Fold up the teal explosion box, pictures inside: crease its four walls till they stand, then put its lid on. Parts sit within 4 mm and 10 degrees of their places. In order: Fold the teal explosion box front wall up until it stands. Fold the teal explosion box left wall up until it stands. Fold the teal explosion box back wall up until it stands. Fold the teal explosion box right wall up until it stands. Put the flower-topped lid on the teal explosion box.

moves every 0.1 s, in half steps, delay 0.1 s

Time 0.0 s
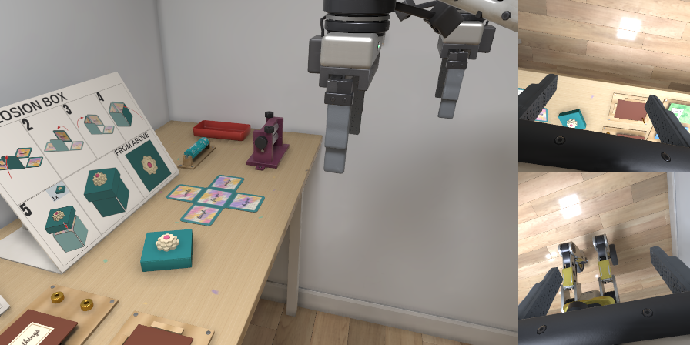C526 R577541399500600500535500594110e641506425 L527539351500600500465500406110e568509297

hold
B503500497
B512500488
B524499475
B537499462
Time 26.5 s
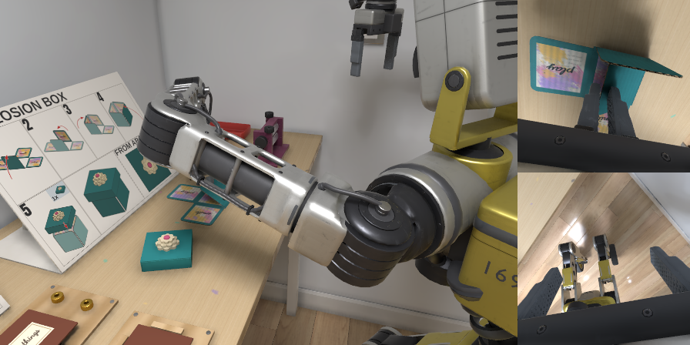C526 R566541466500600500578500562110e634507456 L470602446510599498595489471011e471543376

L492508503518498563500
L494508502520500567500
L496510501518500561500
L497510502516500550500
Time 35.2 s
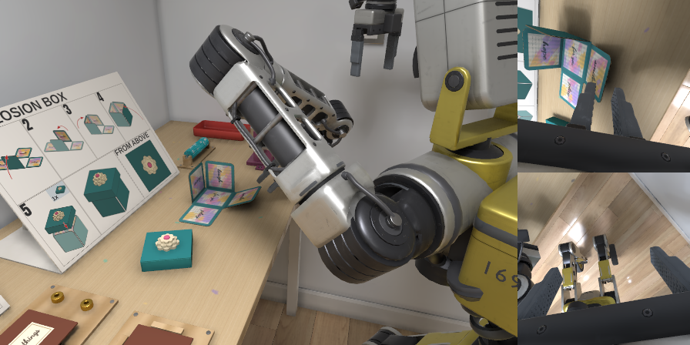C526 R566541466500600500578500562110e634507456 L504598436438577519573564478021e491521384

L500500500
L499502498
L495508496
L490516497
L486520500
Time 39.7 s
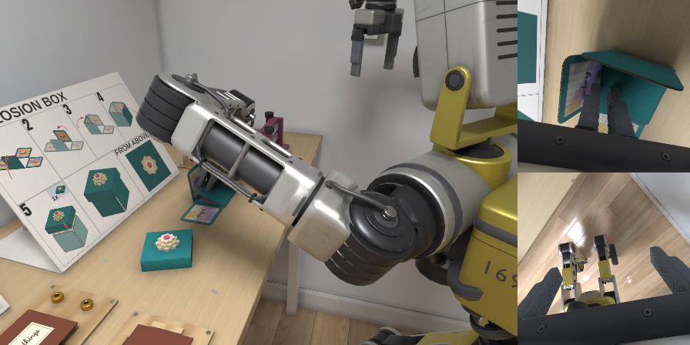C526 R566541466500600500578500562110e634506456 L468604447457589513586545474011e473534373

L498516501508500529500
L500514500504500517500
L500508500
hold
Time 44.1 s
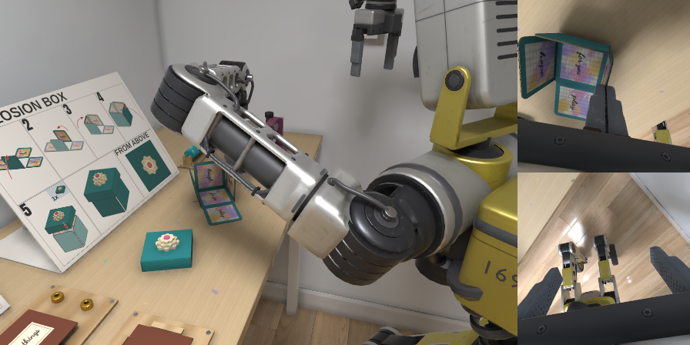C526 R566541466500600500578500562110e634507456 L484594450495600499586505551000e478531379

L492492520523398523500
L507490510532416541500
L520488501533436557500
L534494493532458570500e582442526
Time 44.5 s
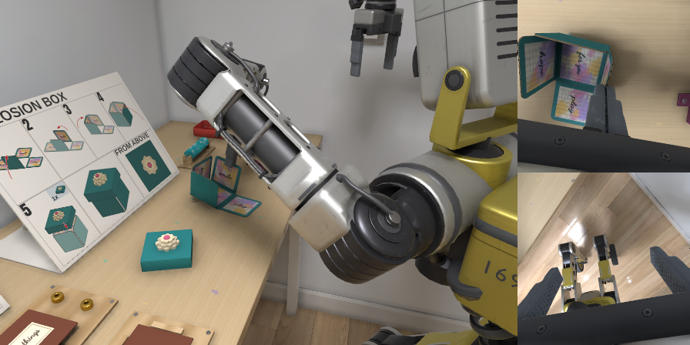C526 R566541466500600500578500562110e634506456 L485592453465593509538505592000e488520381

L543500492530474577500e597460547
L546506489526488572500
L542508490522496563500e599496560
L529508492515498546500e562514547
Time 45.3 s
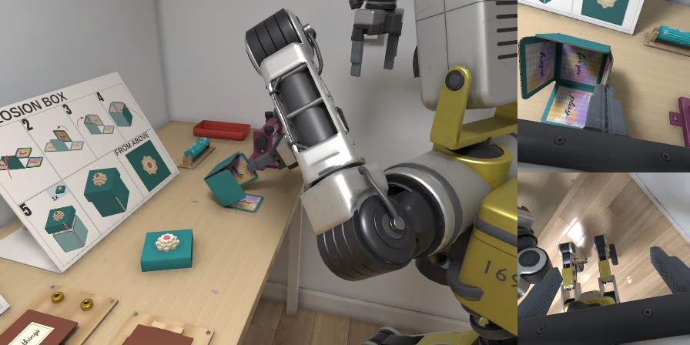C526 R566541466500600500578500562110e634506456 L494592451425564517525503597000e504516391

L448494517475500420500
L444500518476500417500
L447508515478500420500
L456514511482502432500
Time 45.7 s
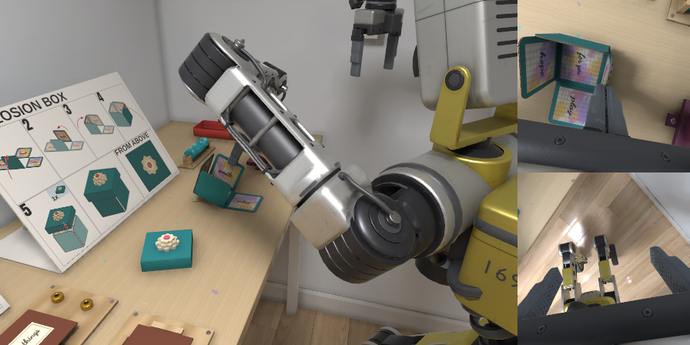C526 R566541466500600500578500562110e634506456 L484592454467594504526505597000e487523383

L467514509488502448521
L483510504492502471500
hold
L501498502500500500500
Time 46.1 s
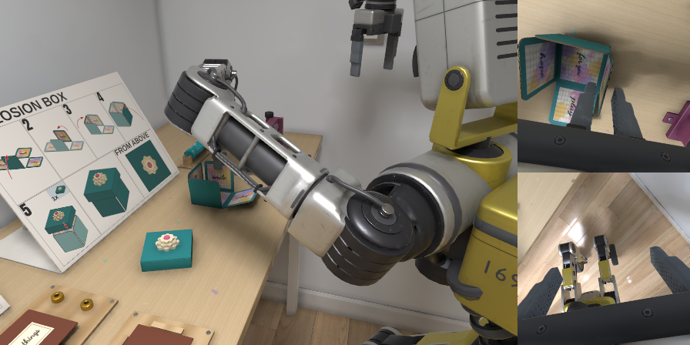C526 R566541466500600500578500562110e634506456 L478595455500600496528504596021e480536385

hold
L500490500
L502482499500504503500
L510474493496516508500
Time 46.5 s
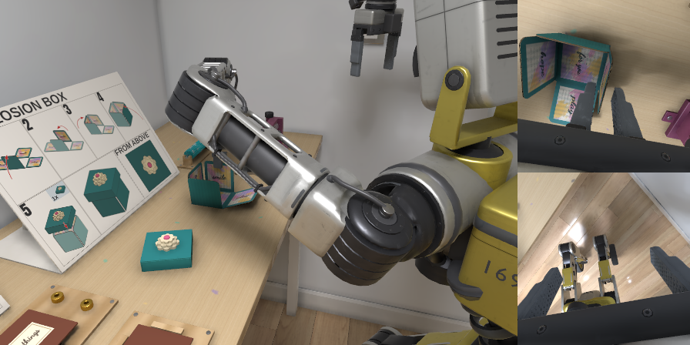C526 R566541466500600500578500562110e634506456 L478592455499600496529504596021e480535385

L520474483492534516500
L534478471487556524500
L542488463483572532500
L548496461481582535500
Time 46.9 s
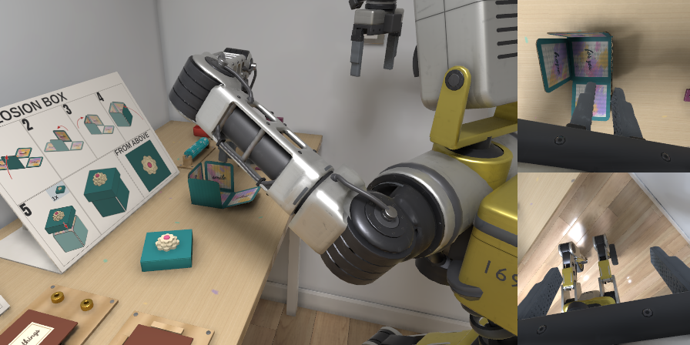C526 R566541466500600500578500562110e634506456 L485588450480598491560519577021e483528383

L551502461479586537500
L551514461479588537500e524466493
L552526463479588537500e525470497
L552536466480584534500e525480504
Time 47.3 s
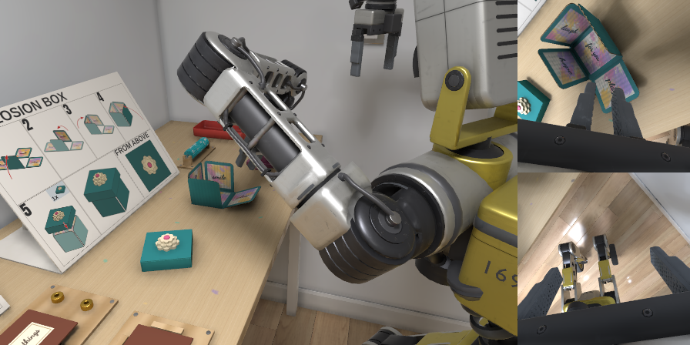C526 R566541466500600500578500562110e634506456 L494590442453588499584545530021e487523382

L548538471481576533500
L537532479486556525500
L525520487490536514500
L513512494495518506500
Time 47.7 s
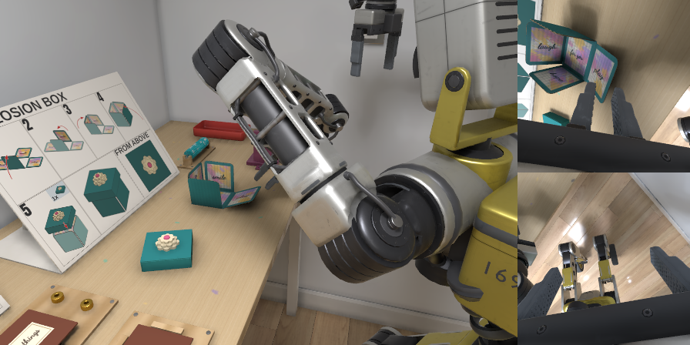C526 R566541466500600500578500562110e634507456 L504597437438577517574564481021e492519384

hold
hold
hold
L493508497
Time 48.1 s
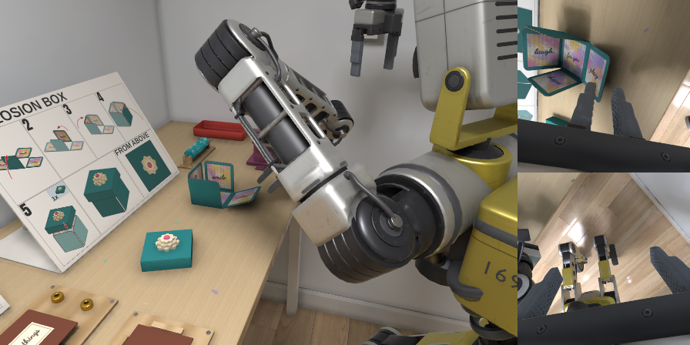C526 R566541466500600500578500562110e634507456 L504598437438577518573564478021e493519384

L487516495
L483522497
L484520502
L482518505
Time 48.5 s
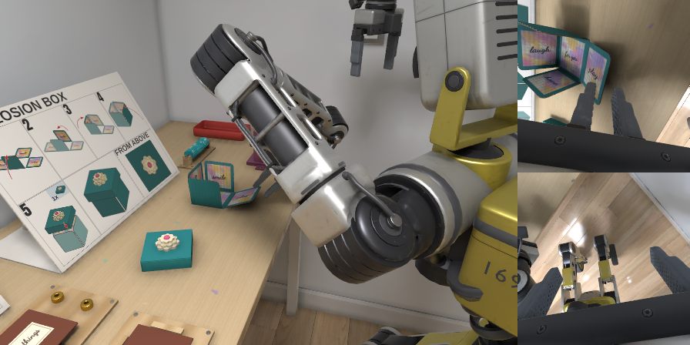C526 R566541466500600500578500562110e634507456 L502601436438577518573564478021e491521384

L482514505500500500496
L488510504
L496504501500500500496
hold
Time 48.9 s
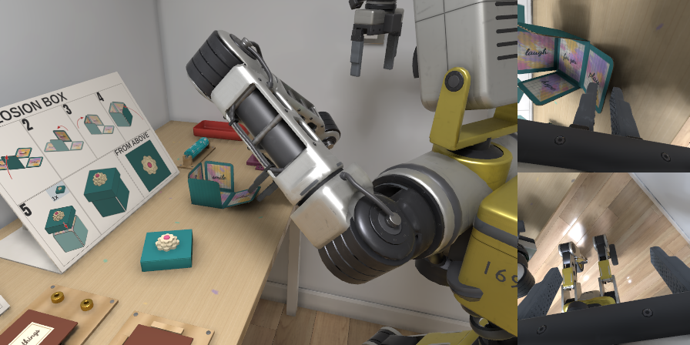C526 R566541466500600500578500562110e634507456 L499604437438577518573564478013e489523385

L500498500500500500497
hold
L501500502500500500497
hold
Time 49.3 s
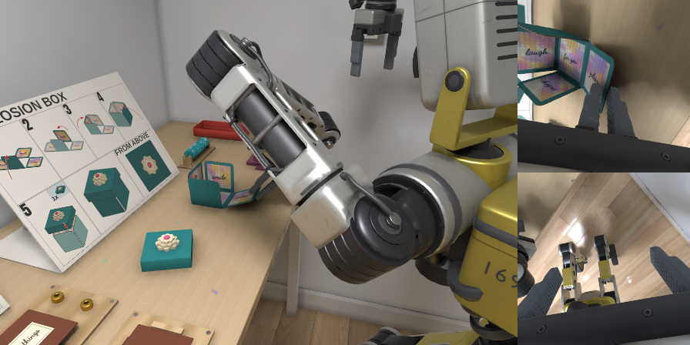C526 R566541466500600500578500562110e634507456 L499604437438577518573564478004e489523385

L500500500500500500497
hold
L500498500
L494488502499500496500
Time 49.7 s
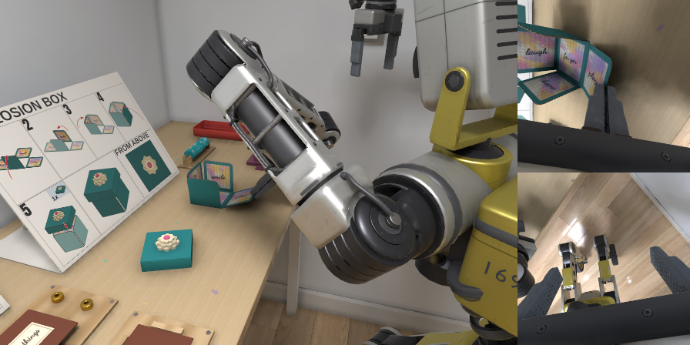C526 R566541466500600500578500562110e634507456 L499603437438576518573565478002e489523385

L488476504499500491500
L479470508498500487506
L469470512495500479500
L462474515486500456500
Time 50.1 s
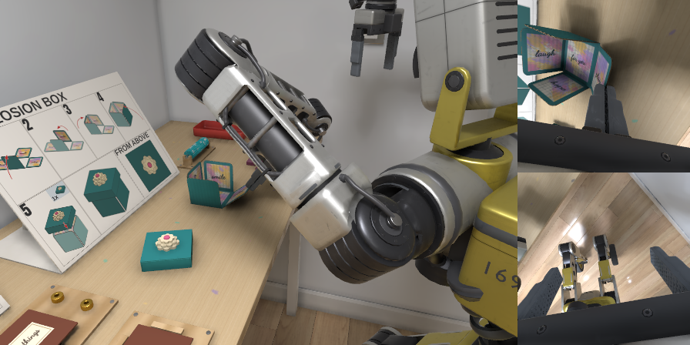C526 R566541466500600500578500562110e634507456 L494598439446582516579557477001e484522378

L459478514479500432506
L456486514477500418500
L454494515477502418500
L457504516477502426500
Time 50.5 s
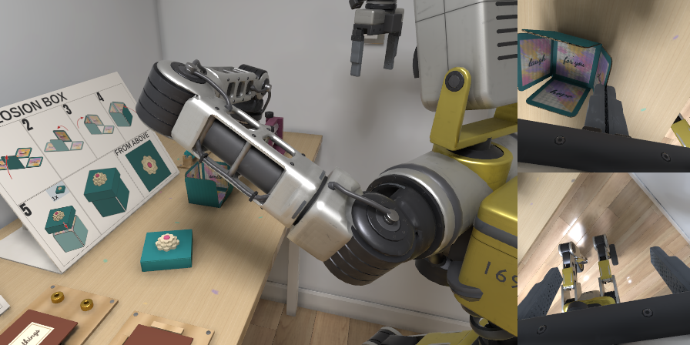C526 R566541466500600500578500562110e634507456 L487594441490599503596511473001e474530371

L460512513480502433500
L465522513484500450500
L466530511493500476500
L471538511498502501500
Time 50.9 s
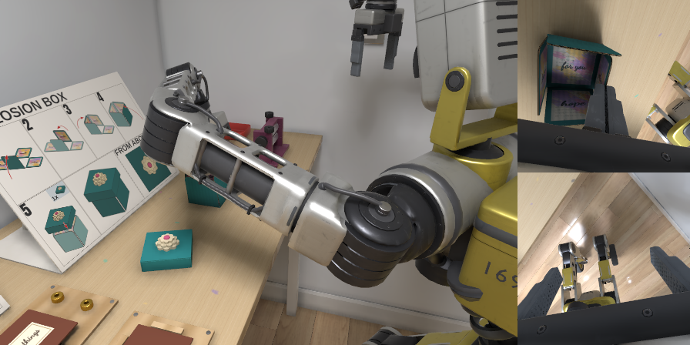C526 R566541466500600500578500562110e634507456 L476594444533594492590466474001e472545378

L474544508503502518500
L479544508505500528500
L480530507510500535506
L486516505508500529510e498478484
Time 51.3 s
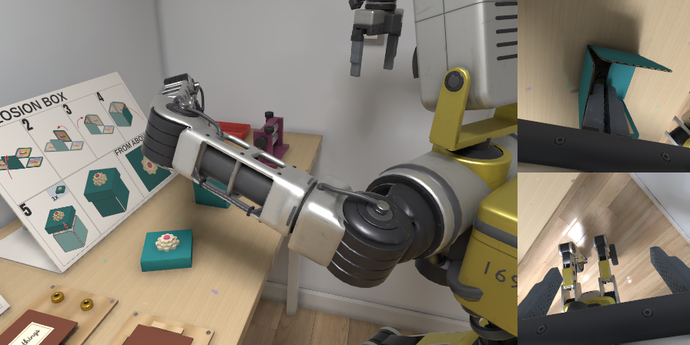C526 R566541466500600500578500562110e634507456 L471601446517598496594483472003e471545377

L494508502503500515507
L498502501
hold
L498502501504500517500
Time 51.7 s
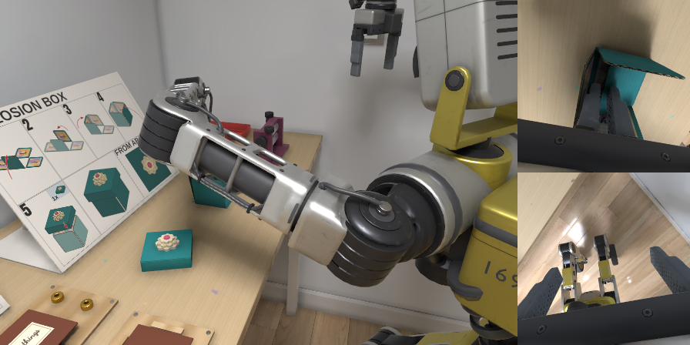C526 R566541466500600500578500562110e634506456 L470602446511599497595489472010e471543376

L494506502512500545500
L491506501518500563500
L491506501520500567500
L494508502518500561500
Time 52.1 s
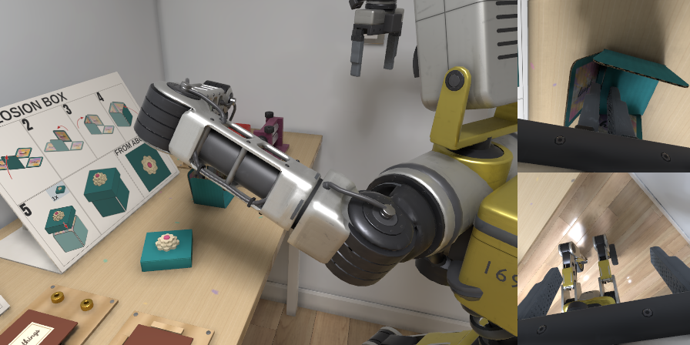C526 R566541466500600500578500562110e634506456 L469603447471595508591530473010e473535373

L497510502516500550500
L498514501512500541500
L498516501508500529500
L500514500504500517500
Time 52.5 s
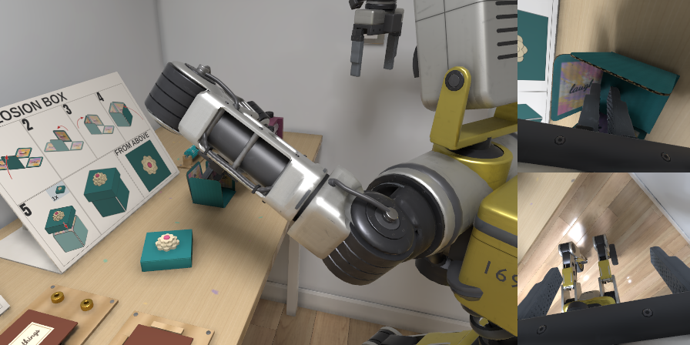C526 R566541466500600500578500562110e634506456 L468606447443581517577559477010e477531377

L500508500
hold
hold
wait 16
L499496498498498494500
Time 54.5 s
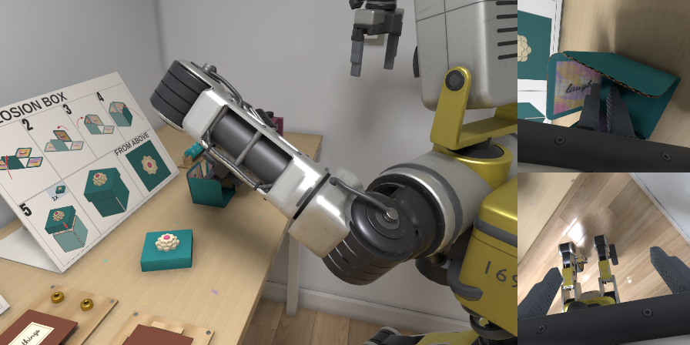C526 R566541466500600500578500562110e634506456 L468606447441578518575562478010e477531377

L502486499495498486503
L504476499492498474500
L508470497489500464508
L514464495488500455500
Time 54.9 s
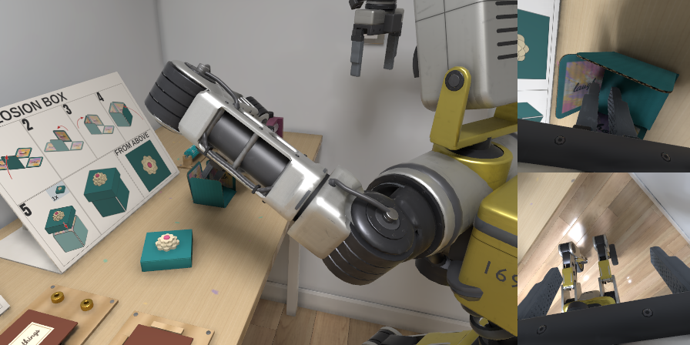C526 R566541466500600500578500562110e634507456 L469603447452586513583550476021e476531375

L523462494488500452503
L535466490487500453500
L545472488486500456500
L551484486490500465500
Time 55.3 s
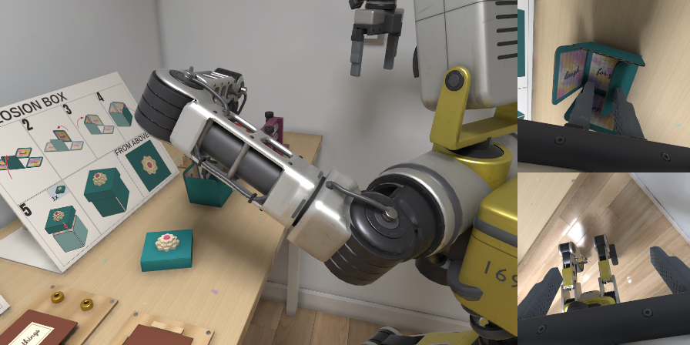C526 R566541466500600500578500562110e634506456 L476595445488599503595513473024e473533372

L550496484494500477500
L540502487
L527502493500500500476
L515502497501500504500
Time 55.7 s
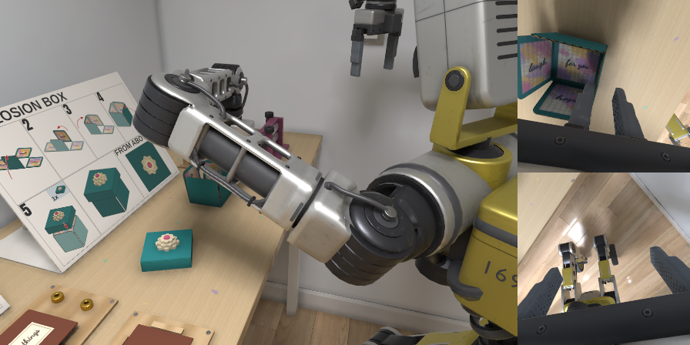C526 R566541466500600500578500562110e634506456 L484594442498600501596503473021e472534371

hold
hold
L500502500500500500524
hold
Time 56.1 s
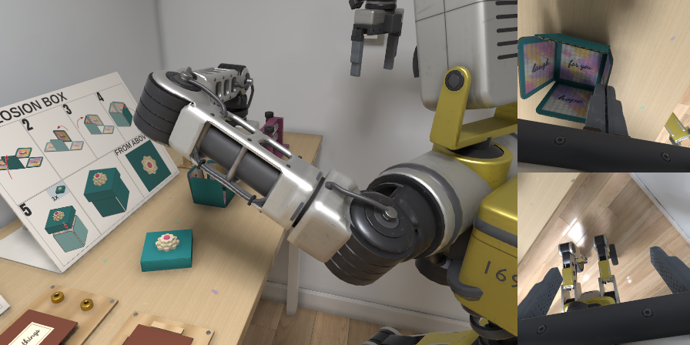C526 R566541466500600500578500562110e634506456 L485594442496600501596505473000e473533371

hold
hold
L500498500499500498513
L500490500
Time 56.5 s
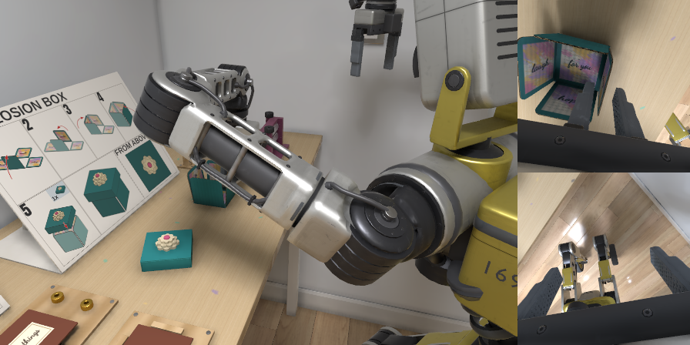C526 R566541466500600500578500562110e634506456 L485594442496600501596504473037e473533371

L498480501499500496540
L488474504499500496540
L477476506498500494540
L465486510499500496531
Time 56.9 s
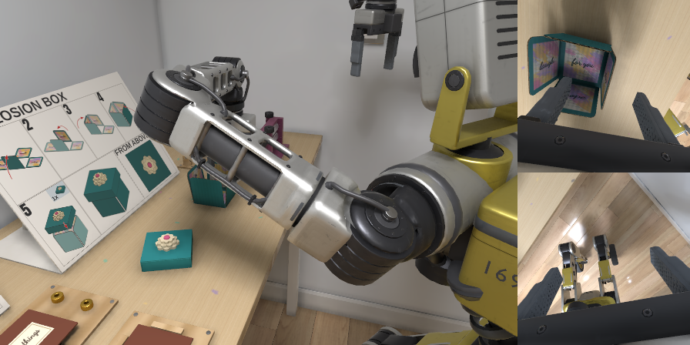C526 R566541466500600500578500562110e634506456 L483590443500600500596501473106e473533371

L458500513
L461516510
L473526507
L488528504
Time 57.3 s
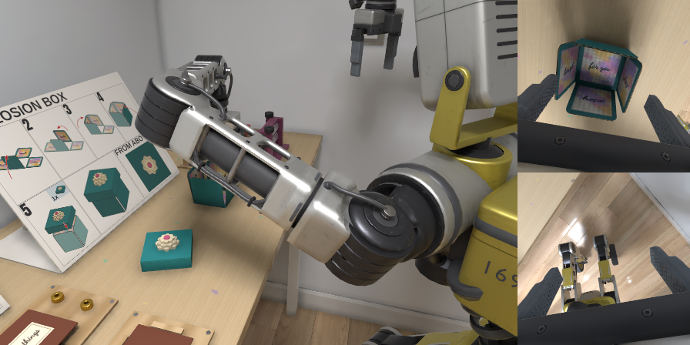C526 R566541466500600500578500562110e634506456 L476592445500600500596500472108e472536373

L497522502500500500470
L502522499
hold
hold
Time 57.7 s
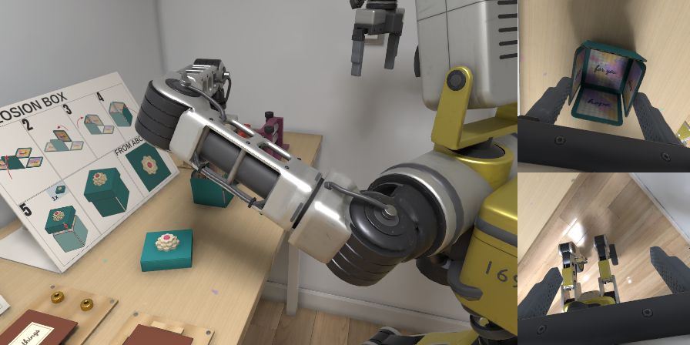C526 R566541466500600500578500562110e634506456 L475592445498600501596503473078e472536373

L503522498497500495529
L503520498
L504514499497498492500
L506500498497486492500
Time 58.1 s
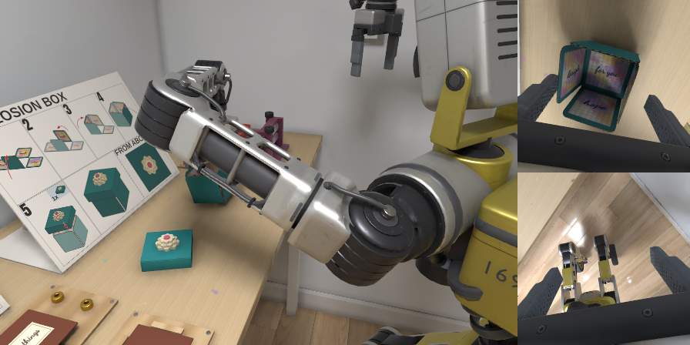C526 R566541466500600500578500562110e634507456 L474593445497600501596503473108e472536373

L506488498498470494500
L503480498499444496500
L502478499500422497500e510478500
L500488500500406497500e511478502
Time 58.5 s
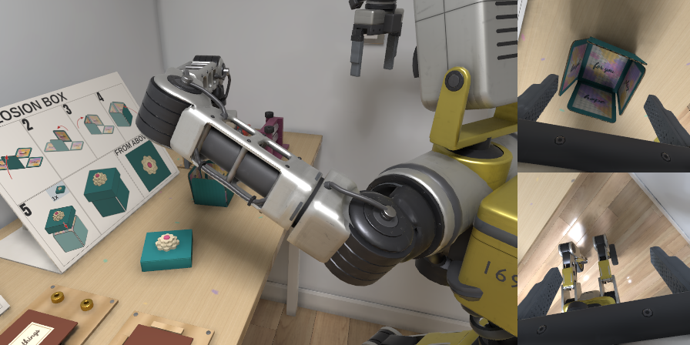C526 R566541466500600500578500562110e634506456 L475590445500600500599500511107e473533373

L500496500499398498500
L500502500500394500500
L500502500500398500500
L500514500500410500500
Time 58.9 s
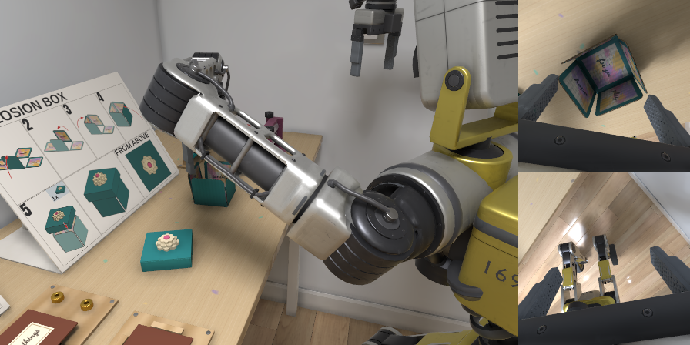C526 R566541466500600500578500562110e634506456 L475589445500600500571500571107e475531373

L500524500500426500500
L500528500500450500500
L500524500500472500470
L500514500500488500500
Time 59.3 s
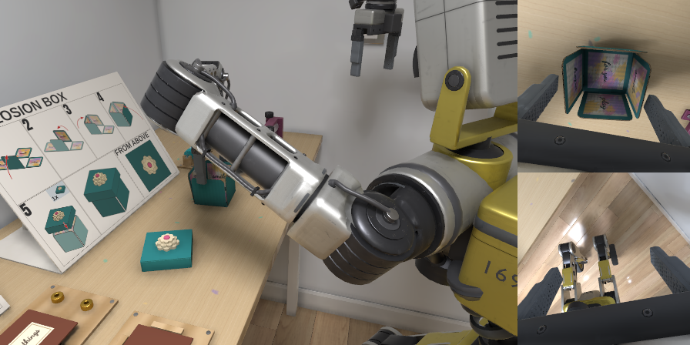C526 R566541466500600500578500562110e634506456 L475594445500600500529500596103e475530373

hold
hold
L500500500500500500528
hold
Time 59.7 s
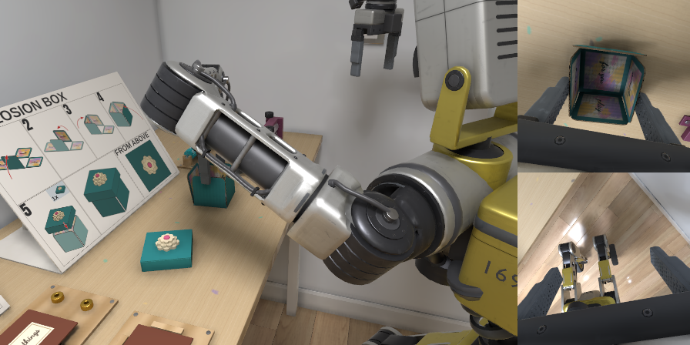C526 R566541466500600500578500562110e634506456 L475595445500600500527500596097e475531374

L500496500500500500512
L500486500e507488500
L500472500
L500460500
